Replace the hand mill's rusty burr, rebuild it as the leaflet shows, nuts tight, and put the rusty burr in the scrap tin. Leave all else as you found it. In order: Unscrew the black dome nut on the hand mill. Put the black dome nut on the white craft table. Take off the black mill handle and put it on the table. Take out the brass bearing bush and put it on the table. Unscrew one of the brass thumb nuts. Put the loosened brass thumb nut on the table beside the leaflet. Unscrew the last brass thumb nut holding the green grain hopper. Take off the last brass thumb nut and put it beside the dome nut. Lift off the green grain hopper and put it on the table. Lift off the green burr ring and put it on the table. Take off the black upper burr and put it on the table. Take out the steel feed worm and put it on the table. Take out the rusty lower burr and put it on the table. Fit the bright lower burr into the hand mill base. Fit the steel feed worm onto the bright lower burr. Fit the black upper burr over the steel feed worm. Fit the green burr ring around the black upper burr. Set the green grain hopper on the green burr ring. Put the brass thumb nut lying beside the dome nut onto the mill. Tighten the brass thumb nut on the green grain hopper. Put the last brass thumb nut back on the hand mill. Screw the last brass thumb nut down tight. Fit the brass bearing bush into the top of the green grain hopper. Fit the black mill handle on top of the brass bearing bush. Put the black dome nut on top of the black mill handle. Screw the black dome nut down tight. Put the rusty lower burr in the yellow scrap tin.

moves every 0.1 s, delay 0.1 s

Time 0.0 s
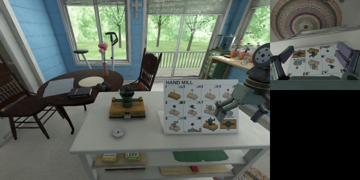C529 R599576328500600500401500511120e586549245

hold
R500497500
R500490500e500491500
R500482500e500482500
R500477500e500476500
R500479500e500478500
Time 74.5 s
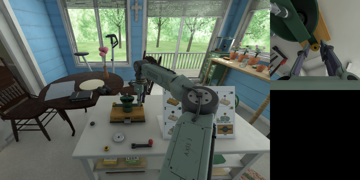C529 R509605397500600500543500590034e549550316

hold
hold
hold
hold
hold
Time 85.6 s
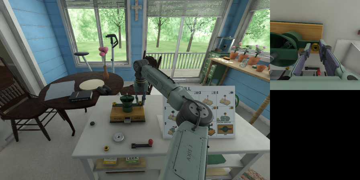C529 R508605397500600500600500508028e551566321

R500501500500505500500
R500501500500525500500e501496498
R501500500500546500500
R501499500500559500500
R500501500500562501500e500497500
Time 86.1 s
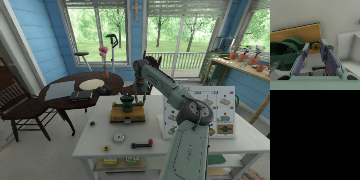C529 R508604397500600500597500476034e551564320

R500501500500563500500
R501500500500561500500e500494499
R500499500500560500500
R500500500500560500500e500493498
R500500500500562500500
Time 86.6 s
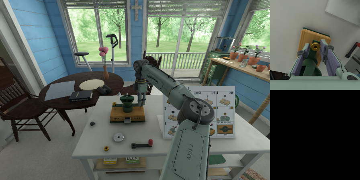C529 R509605398500600500523500403034e551563320

R501500500500562500500
R501500500500563500500e500494498
R500500500500562500500
R500499500500562500500
R500500500500561501500e500494498
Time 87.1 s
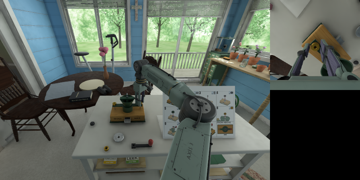C529 R509605397500600500424500435034e551560319

R500501500500561500500
R500500499500562500500e500492497
R500499499500561500500
R500500499500562500500e499492498
R500500500500562500500
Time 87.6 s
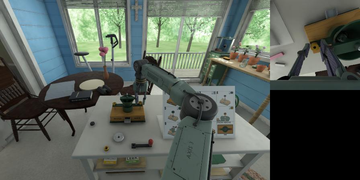C529 R509605397500600500407500536034e550557318

R500500500500562500500e498490497
R500500500500562501500
R500500500500562500500e498490497
R499499500500562500500
R499499500500558500500e497490498
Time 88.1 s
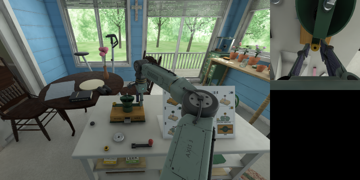C529 R509605397500600500489500599034e549553317

R499500500500538500500
R500500500500515500500
hold
hold
R500500500500499500466
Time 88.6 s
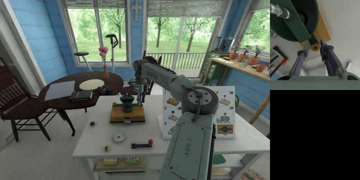C529 R508605397500600500543500590034e549550317

hold
R500500500500500500500
hold
hold
hold
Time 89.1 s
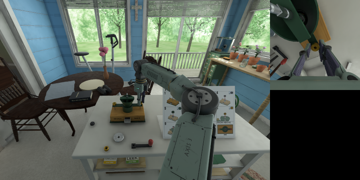C529 R508605397500600500543500590025e549550317

hold
hold
R500500500500496500500
R500500500500477500500
R500500500500456500500e502506501
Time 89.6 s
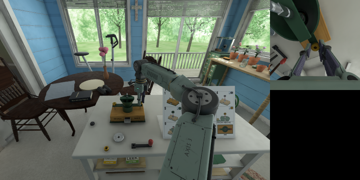C529 R509605397500600500539500592024e549550317

R500500500500445500500
R500499500500443500500e502507502
R500499501500441501500
R500499501500442501500e502507501
R500499501500442500500
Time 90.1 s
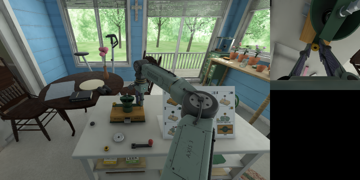C529 R509605397500600500446500584024e550554318

R500499501501442500500e501506502
R500499501500442500500
R499499502500441500500e500506501
R499499502500441500500
R499499502501441501500e500505502
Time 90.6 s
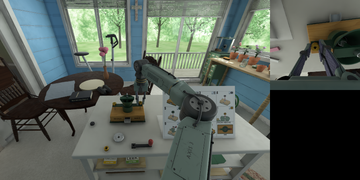C529 R509604397500600499400500497024e550558319

R499499501501442501500
R499498501501441501500e500503502
R498498501500442500500
R498498501500441500500
R498498501500442501500e499504501
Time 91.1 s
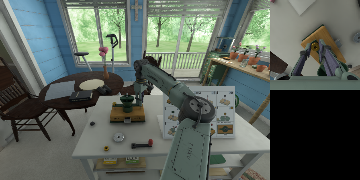C529 R509604397500600499451500413024e551561319

R498498501501442501500
R498498500500443501500e500501500
R498498500500443500500
R498498500500441500500
R498498500500442501500e500503500
